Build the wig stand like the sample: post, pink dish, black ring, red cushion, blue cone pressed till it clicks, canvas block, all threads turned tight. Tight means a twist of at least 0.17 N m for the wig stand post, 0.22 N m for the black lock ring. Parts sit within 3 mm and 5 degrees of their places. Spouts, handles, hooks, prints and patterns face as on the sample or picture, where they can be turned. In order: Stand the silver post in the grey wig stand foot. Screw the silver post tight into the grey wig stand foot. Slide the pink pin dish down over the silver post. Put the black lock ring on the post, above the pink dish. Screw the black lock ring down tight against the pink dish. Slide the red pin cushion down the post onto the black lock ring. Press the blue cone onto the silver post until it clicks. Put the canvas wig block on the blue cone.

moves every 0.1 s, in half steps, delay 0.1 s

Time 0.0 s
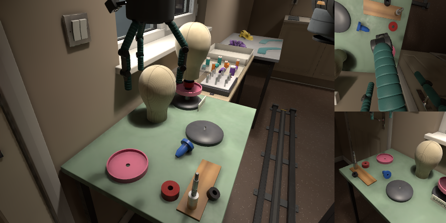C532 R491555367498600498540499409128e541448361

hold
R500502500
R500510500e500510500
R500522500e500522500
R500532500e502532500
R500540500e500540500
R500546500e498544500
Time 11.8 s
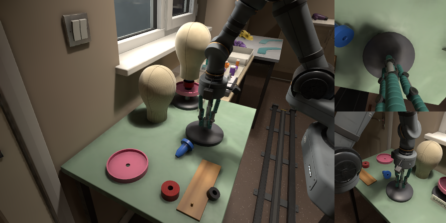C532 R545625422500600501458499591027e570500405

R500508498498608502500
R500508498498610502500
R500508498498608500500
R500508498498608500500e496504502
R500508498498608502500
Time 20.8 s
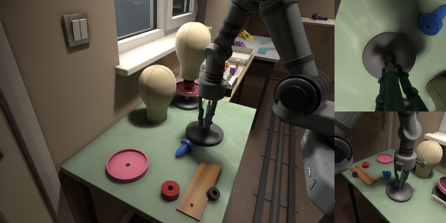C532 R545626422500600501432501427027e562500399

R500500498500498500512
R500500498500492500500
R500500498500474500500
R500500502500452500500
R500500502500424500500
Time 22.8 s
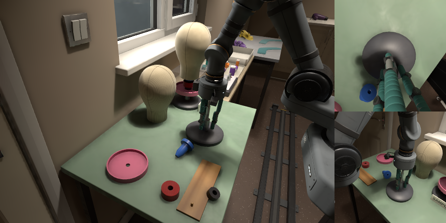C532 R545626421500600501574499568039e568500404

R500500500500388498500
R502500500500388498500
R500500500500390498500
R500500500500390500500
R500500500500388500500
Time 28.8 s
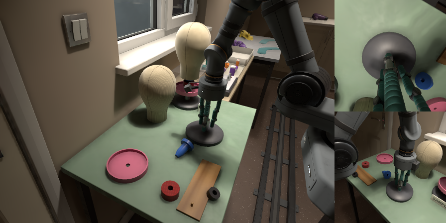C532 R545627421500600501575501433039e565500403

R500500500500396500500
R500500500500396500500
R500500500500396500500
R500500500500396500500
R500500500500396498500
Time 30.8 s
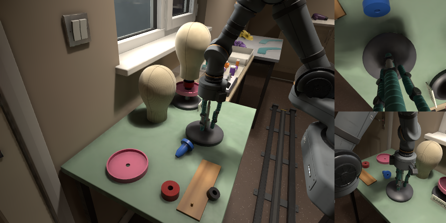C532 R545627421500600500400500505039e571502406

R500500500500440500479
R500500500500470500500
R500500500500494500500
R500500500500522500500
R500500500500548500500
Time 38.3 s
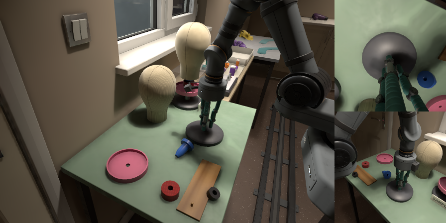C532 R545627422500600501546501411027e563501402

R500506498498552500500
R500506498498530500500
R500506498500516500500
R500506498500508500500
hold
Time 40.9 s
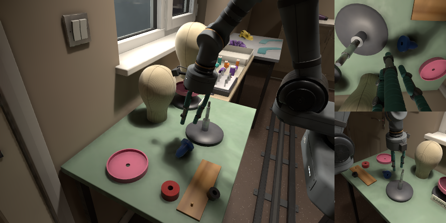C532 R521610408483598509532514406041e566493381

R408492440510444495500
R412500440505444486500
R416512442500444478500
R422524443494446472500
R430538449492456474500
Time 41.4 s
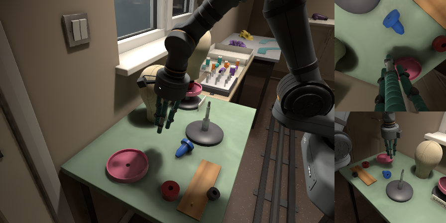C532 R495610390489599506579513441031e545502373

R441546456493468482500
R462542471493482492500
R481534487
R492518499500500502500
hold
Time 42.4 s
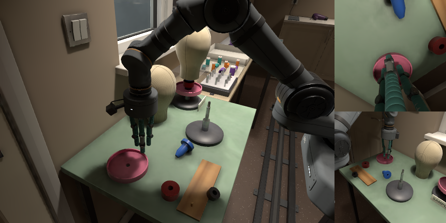C532 R484621382500600501591500458031e531514372

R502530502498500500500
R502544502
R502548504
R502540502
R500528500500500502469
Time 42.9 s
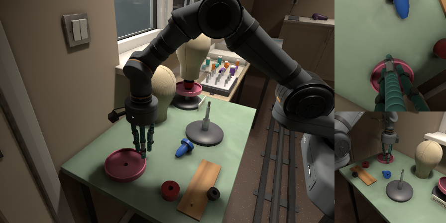C532 R484629383501600500591499458031e529518373

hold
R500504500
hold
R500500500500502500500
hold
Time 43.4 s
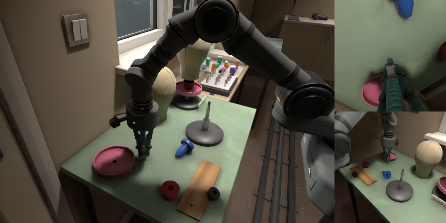C532 R484633383500600500591500458008e527520374

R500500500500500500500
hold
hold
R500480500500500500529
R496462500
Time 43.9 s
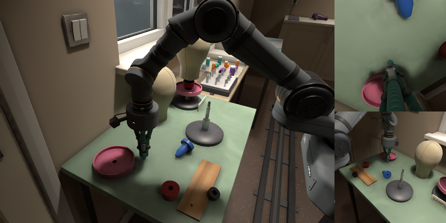C532 R484633383500600500590500457002e527520374

R484454503
R470460508
R455480513
R449504514
R459526511
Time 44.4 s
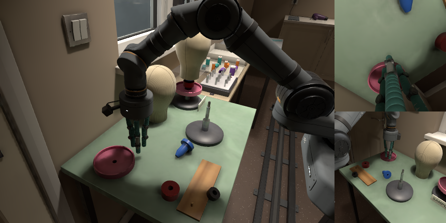C532 R478624384500600500590500457031e528519374

R474540506
R488540503
R496532502500498502469
R500518500
R500506500
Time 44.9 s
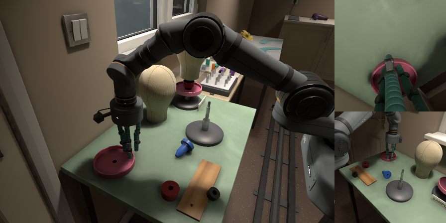C532 R472633386500600500591500458029e522529375

R500500500500502500500
hold
hold
hold
hold
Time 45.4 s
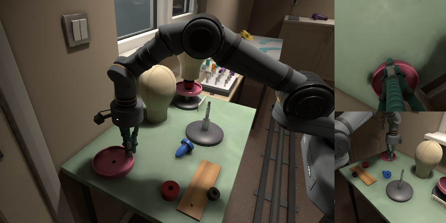C532 R472633386500600499590500457010e522530375

hold
R502476500
R508452505500496500500
R527430520500484500500
R547418537500470500500
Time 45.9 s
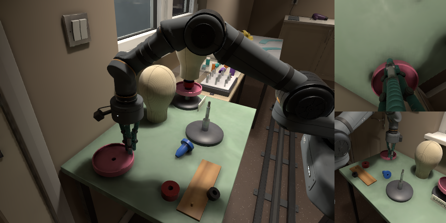C532 R473628387500600500591500458010e524526375

R561418548500458500500
R570426551500450498500
R574434555500446498500
R576438559500446498500
R580444561498448498500
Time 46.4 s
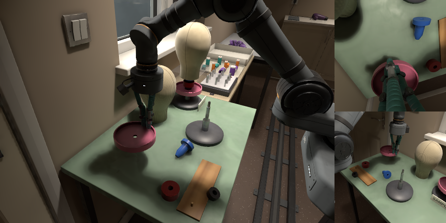C532 R489608399499600500600501497010e540508382

R582448560498448498500
R585454562500446498500
R585460564500448498500
R587464566500448498500
R589470568500450498500e569484537
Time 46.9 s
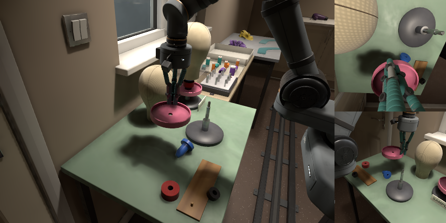C532 R513593417499600500587501549010e564497391

R589476568500456498500e567486537
R589482568498462498500
R574492557498474498500
R559500544500484498500
R536506528
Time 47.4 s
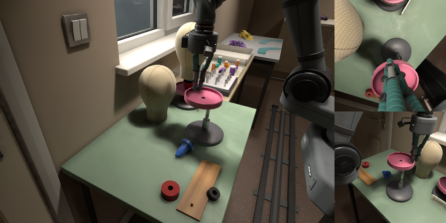C532 R534588433500600499567501574010e577494399

R517508515
R506506504
R502504500500500500500
R500500500
hold
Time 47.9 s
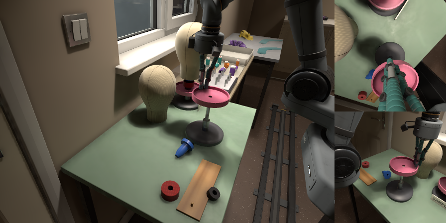C532 R539590437501600499564500576010e580494401

R500500500
R500508500
R500514500
R500518500
R500520500
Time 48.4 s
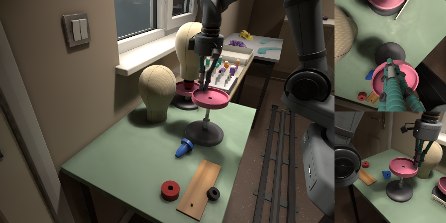C532 R539592437501600499564500577010e579494401

R500526500
R500532500
R500532500
R500526500
R500514500
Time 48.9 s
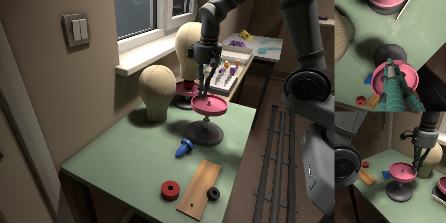C532 R539600437501600499564500577010e576496403

hold
hold
hold
R500516500
R500536500
R500548500
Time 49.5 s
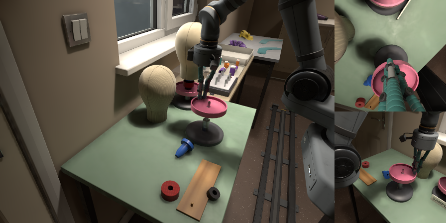C532 R539602437501600499564500577010e576496404

R500550500
R500542500
R500530500
R500516500
hold
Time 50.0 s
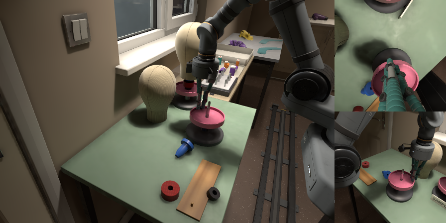C532 R539614437501600499564500576010e571500408

hold
hold
R500498500500500500521
hold
R500498498
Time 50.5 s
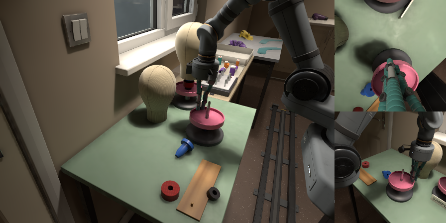C532 R539614437500600499564500576011e571500408

hold
hold
hold
hold
hold
R500478500
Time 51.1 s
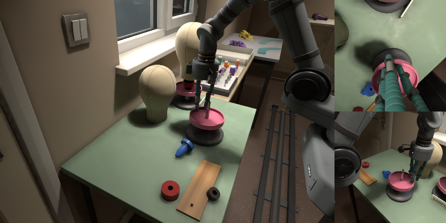C532 R539614437500600499564500576031e571500408

R502452496
R508428477
R517416455
R523418432
R526428416
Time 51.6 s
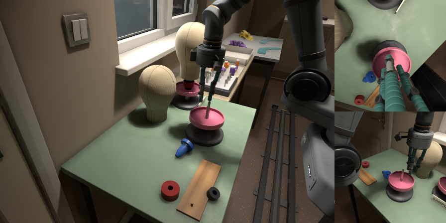C532 R542598430500600500565500576031e579494400

R527446404
R525462398498496498504
R520480408500482500500
R515494429500462502500
R508502449502438504500
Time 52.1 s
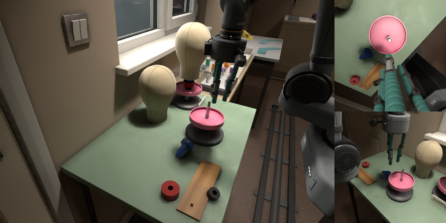C532 R548586406498600501557500582035e594488380

R505504464504420506500
R504504470507412508500
R502504474509410507500e541502511
R502506474510410505500e540502529
R502506476512412505500e537500536
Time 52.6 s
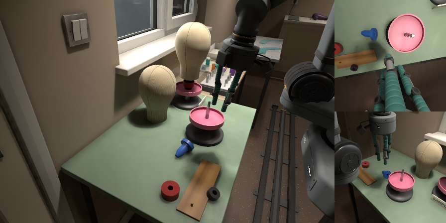C532 R549588396490599505475493597035e608488380

R502506476514412505500e532498534
R502506474516412505504e526498530
R502508474518412503500e522498523
R502508474518412503500e517500515
R500508472520412503500
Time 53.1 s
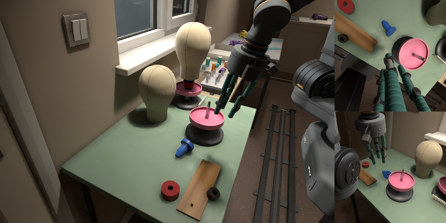C532 R549589390481598510417479551039e614488386

R500508472522414500500
R500512470524416500500
R499516464524422500504e501502492
R500526448518444499500
R505538425510466499508
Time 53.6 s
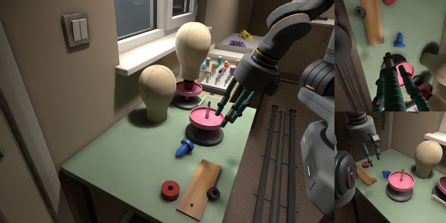C532 R550594380472595513407477471043e614488385

R496550410504484500500
R491560404
R491564402
R489566407
R484564419
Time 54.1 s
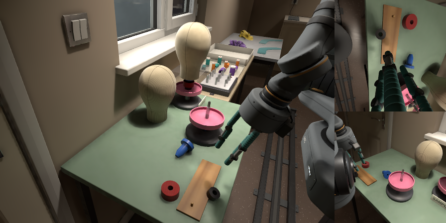C532 R548608357471595514409478464050e600491373

R481560433e443534434
R485548457e455526453
R487534481e470518474
R492516495
R498504500
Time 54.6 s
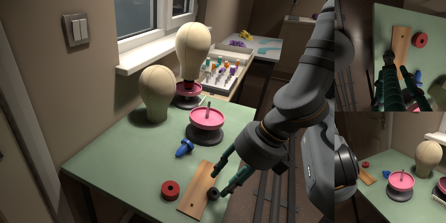C532 R544621345472595514409478464050e586500357

hold
hold
R494516500500500502500
R490534501500500504500e483522479
R486542501500500504500e476530476
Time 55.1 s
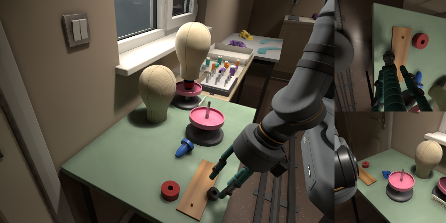C532 R543623345470595513409477464050e586501356

R486542503500500504500e483530481
R488536505502498504500
R490528503500498502479
R494516502
hold
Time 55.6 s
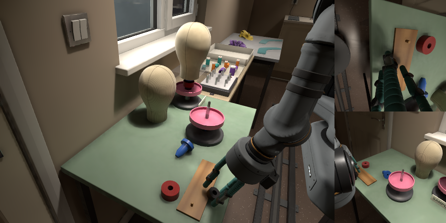C532 R540633346468594514410475464045e581510351

hold
hold
hold
hold
R500500500500502500494
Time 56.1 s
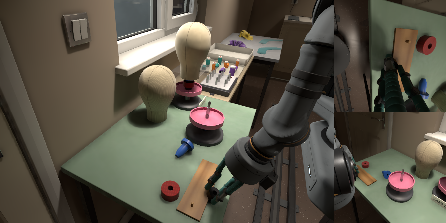C532 R540633346468594513410475464034e581510352

hold
R500500500500500500500
hold
R500498500
R500486502
R500474506
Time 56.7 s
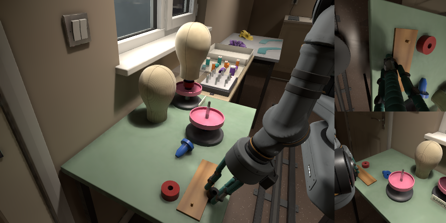C532 R540633346468594514410475464034e581509352

R502462522500500498500
R503456542500500496500
R502448564498500494500
R503442576497500492500
R505446574497502490500e521454571
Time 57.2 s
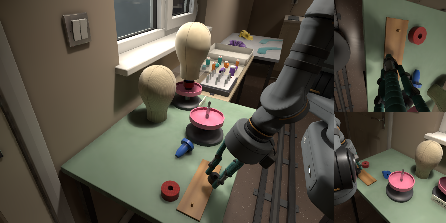C532 R541621356471595511410477464034e584496366

R505456566497502488500e528468562
R504460560499500490500e532480550
R504462560499498490500e533484544
R502462564497500490500e535490542
R503462570495500490500e535496540
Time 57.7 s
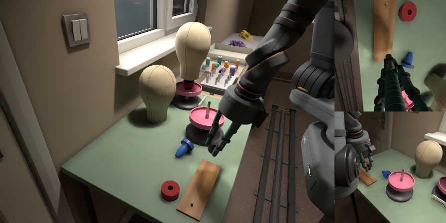C532 R542610372479597509408483465034e591491378

R506458580495498488500e533498538
R506456590495498488500
R505456598495498486500
R503458604497498486500
R503464606497498486500
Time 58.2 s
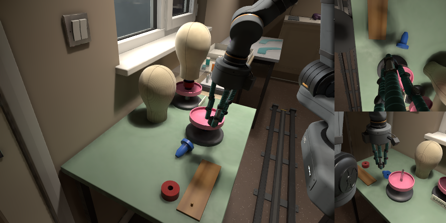C532 R543598395490599503406492466034e598490389

R505470604497498488500
R504478588499500490500
R503486568502500494500
R501496542
R499504520
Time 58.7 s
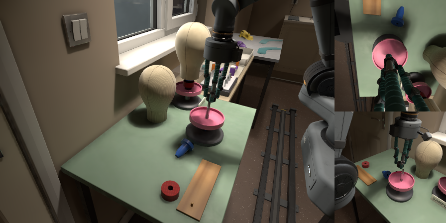C532 R544590419499600499406499466034e594493398

R499506508
hold
hold
hold
R502510498
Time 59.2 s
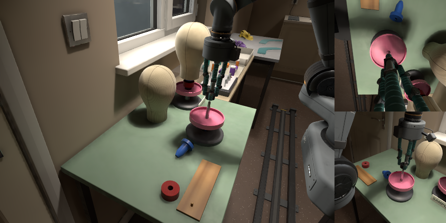C532 R544591422500600500406500466034e593493399

R502520498
R502526500
R500532500
R500542500
R500552500
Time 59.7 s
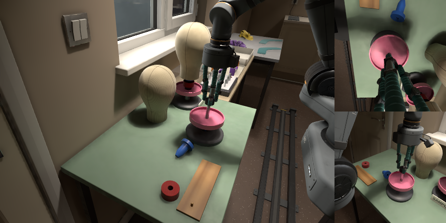C532 R545598422500600500406500466034e592494400

R500556500
R502556498
R500550498
R500540498
R500522498
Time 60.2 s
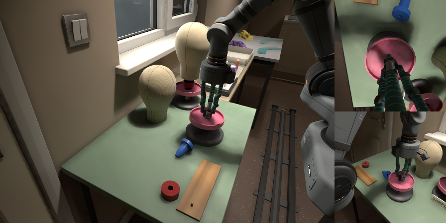C532 R545612422500600500406500466034e585498403

hold
hold
R502506498500522498490
R502506498500546498500
R502506498498574498500
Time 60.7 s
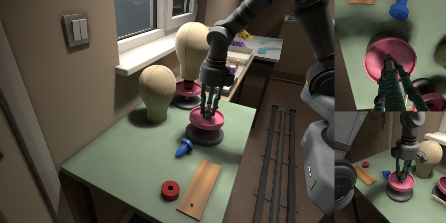C532 R545613422500600500402500482034e584499403

R502506498498594498500
R502506498498602498500
R502506498498606500500
R502506498498606500500e500504502
R500506498498606498500
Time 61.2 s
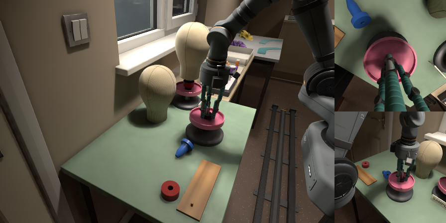C532 R545613422500600501420499560033e583498403

R502506498498606500500
R502506498498604500500
R502506498498606500500
R502506498498606500500
R502506498498606500500
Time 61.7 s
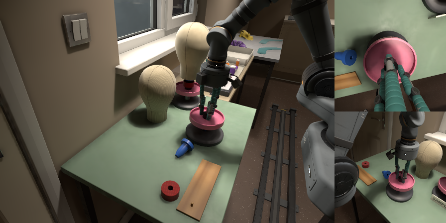C532 R545613422500600501515499599033e582498403

R502506498498606500500
R502506498498606500500
R502506498498606500500
R502506498498608500500e500502504
R502506498498606500500
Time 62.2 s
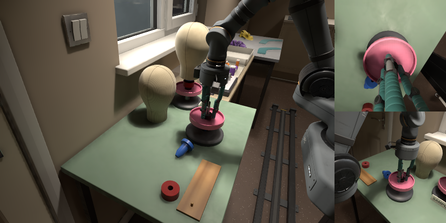C532 R545613422501600501591499542033e581498403

R502506498498604502500
R500506498498606500500
R500506498498606500500
R500506498500606500500
R500506498500606500500
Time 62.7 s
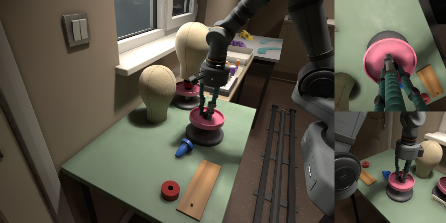C532 R545613422500600500590500457033e580497402

R500506498498606500500
R500506498498606500500
R500506498500606500500
R500506498500606500500e498500500
R500506498498602500500
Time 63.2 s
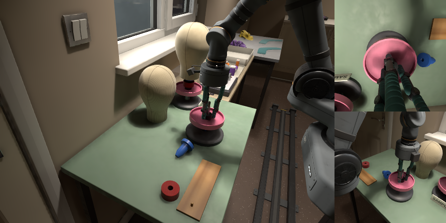C532 R545613422500600500505500400033e579496401

R500506498498584500500
R500506498500562500500
R500506498500534500500
hold
hold
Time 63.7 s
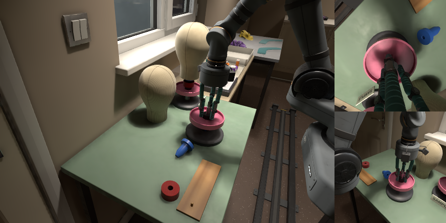C532 R545613422500600500459500409033e578496401

R500506498500500500512
R500506498500494500500
R500504498500476500500
R500498500500454500500
R500498502500426500500
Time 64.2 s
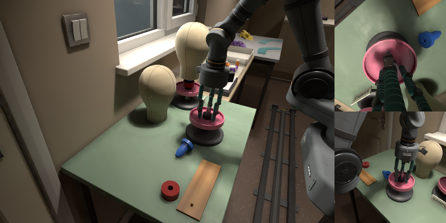C532 R545614421500600500470500405045e578496401

R500500502500402500500
R500500500500392500500
R500500500500392500500
R500500500498390502500
R500500500498390502500
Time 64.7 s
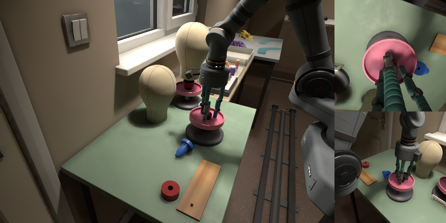C532 R545614422500600500567500425045e579497402

R500500500500390500500
R500500500500390500500
R500500500500390500500
R500500500500390502500
R500500500500390502500
